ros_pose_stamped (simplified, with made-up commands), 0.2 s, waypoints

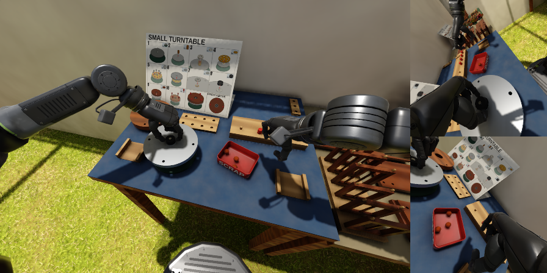R 440 -151 103, 1 0 -100, 96 30 1, 29, tips 16 17 107, 16 77 107, 6 44 74, -10 40 66, -22 39 60. L 458 160 91, -1 1 -100, -11 99 1, 21, tips 17 -24 124, 14 -75 125, 7 -44 64, -10 -42 57, -22 -41 52. Base. Head 6 40. Camera 156 9 465, 65 8 -76, 10 -100 -2
right_pose: {position: {x: 0.4404, y: -0.1512, z: 0.1033}, orientation: {x: 0.594, y: 0.805, z: 0.004, w: 0.001}}
right_gripper: {position: 0.0288}
right_thumb: {thumb_x: 0.0158, thumb_y: 0.0167, thumb_z: 0.1066}
right_index: {index_x: 0.0161, index_y: 0.0771, index_z: 0.1075}
right_middle: {middle_x: 0.0063, middle_y: 0.0440, middle_z: 0.0739}
right_ring: {ring_x: -0.0101, ring_y: 0.0400, ring_z: 0.0660}
right_little: {little_x: -0.0215, little_y: 0.0387, little_z: 0.0598}
left_pose: {position: {x: 0.4578, y: 0.1601, z: 0.0911}, orientation: {x: 0.057, y: -0.998, z: -0.005, w: 0.003}}
left_gripper: {position: 0.0206}
left_thumb: {thumb_x: 0.0166, thumb_y: -0.0241, thumb_z: 0.1235}
left_index: {index_x: 0.0145, index_y: -0.0751, index_z: 0.1250}
left_middle: {middle_x: 0.0067, middle_y: -0.0444, middle_z: 0.0642}
left_ring: {ring_x: -0.0099, ring_y: -0.0416, ring_z: 0.0571}
left_little: {little_x: -0.0221, little_y: -0.0413, little_z: 0.0517}
base: {forward: 0.0000, left: 0.0000, turn_left: 0.000}
head: {pan: 0.099, tilt: 0.702}

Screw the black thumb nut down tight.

right_pose: {position: {x: 0.4407, y: -0.1513, z: 0.1032}, orientation: {x: 0.594, y: 0.805, z: 0.004, w: 0.001}}
right_gripper: {position: 0.0293}
right_thumb: {thumb_x: 0.0155, thumb_y: 0.0159, thumb_z: 0.1064}
right_index: {index_x: 0.0161, index_y: 0.0771, index_z: 0.1074}
right_middle: {middle_x: 0.0063, middle_y: 0.0440, middle_z: 0.0740}
right_ring: {ring_x: -0.0101, ring_y: 0.0400, ring_z: 0.0657}
right_little: {little_x: -0.0212, little_y: 0.0388, little_z: 0.0599}
left_pose: {position: {x: 0.4578, y: 0.1591, z: 0.0920}, orientation: {x: 0.293, y: -0.956, z: -0.002, w: 0.000}}
left_gripper: {position: 0.0256}
left_thumb: {thumb_x: 0.0159, thumb_y: -0.0185, thumb_z: 0.1240}
left_index: {index_x: 0.0150, index_y: -0.0754, index_z: 0.1250}
left_middle: {middle_x: 0.0067, middle_y: -0.0430, middle_z: 0.0714}
left_ring: {ring_x: -0.0099, ring_y: -0.0405, ring_z: 0.0622}
left_little: {little_x: -0.0220, little_y: -0.0413, little_z: 0.0548}
base: {forward: 0.0000, left: 0.0001, turn_left: 0.000}
